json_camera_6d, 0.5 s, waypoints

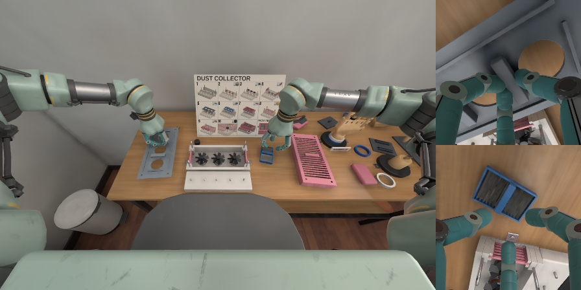R 233 -5 623, 0 61 79, -26 76 -59, 41, tips 0 -28 147, 25 15 147, -24 14 147. L -253 -15 644, 0 61 79, -7 -79 61, 8, tips 0 16 146, 6 -8 143, -6 -8 144. Base. Head 0 52. Camera 591, 0 -61 -79
{"right": {"position": [0.233, -0.005, 0.623], "rotation": [0.966, 0.205, -0.156, -0.258, 0.763, -0.592], "gripper": 0.041, "thumb": [0.000, -0.028, 0.147], "index": [0.025, 0.015, 0.147], "middle": [-0.024, 0.014, 0.147]}, "left": {"position": [-0.253, -0.015, 0.644], "rotation": [-0.997, 0.059, -0.040, -0.071, -0.791, 0.607], "gripper": 0.008, "thumb": [0.000, 0.016, 0.146], "index": [0.006, -0.008, 0.143], "middle": [-0.006, -0.008, 0.144]}, "base": [0.000, 0.000, 0.000], "head": [-0.001, 0.905]}

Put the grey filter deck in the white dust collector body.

{"right": {"position": [0.233, 0.001, 0.632], "rotation": [0.968, 0.199, -0.156, -0.252, 0.764, -0.593], "gripper": 0.041, "thumb": [0.000, -0.029, 0.147], "index": [0.025, 0.015, 0.146], "middle": [-0.024, 0.014, 0.147]}, "left": {"position": [-0.157, -0.056, 0.558], "rotation": [-0.831, -0.438, 0.344, 0.557, -0.659, 0.506], "gripper": 0.005, "thumb": [0.000, -0.006, 0.134], "index": [-0.011, 0.006, 0.129], "middle": [0.011, 0.006, 0.130]}, "base": [0.000, 0.000, 0.000], "head": [-0.001, 0.905]}
